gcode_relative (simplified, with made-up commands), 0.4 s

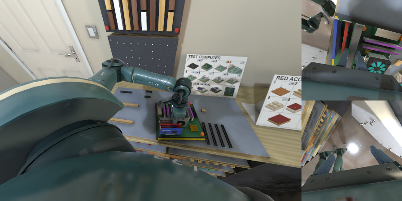R 362 -380 216, 0 0 -100, 0 -100 0, 110. L 392 197 101, 1 0 -100, 70 71 0, 23. Base. Head 46 44. Camera 86 59 545, 49 51 -70, 72 -69 0

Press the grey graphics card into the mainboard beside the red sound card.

T2 G91 G1 X0.3 Y0.0 Z4.6
